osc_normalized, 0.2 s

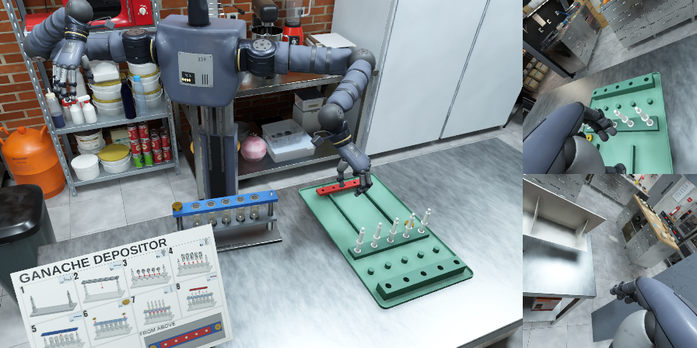R 379 -270 402, 0 0 -100, 100 0 0, 96, tips 15 -12 123, 21 106 124, 4 106 125, -13 107 122, -28 104 102. L 417 559 190, 0 0 -100, -46 -89 0, 38, tips 15 -20 125, 23 -74 125, 6 -73 125, -10 -40 66, -21 -39 60. Base. Camera 1350 443 914, -79 -13 -60, -18 98 2

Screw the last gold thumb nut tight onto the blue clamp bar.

[0.000, 0.000, 0.000, 0.000, 0.000, 0.000, -1.00, 0.000, 0.000, 0.000, 0.000, 0.000, 0.000, 0.000, 0.000, 0.000, 0.000, 0.000, 0.000, 0.000, 0.000, 0.000, -0.061, 0.188, -0.030, 0.012, 0.001, 0.219, 0.20, 0.000, 0.000, 0.000, 0.000, 0.000, 0.000, 0.000, 0.000, 0.000, 0.000, 0.000, 0.000, 0.000, 0.000, 0.000, 0.000, 0.000, 0.000]
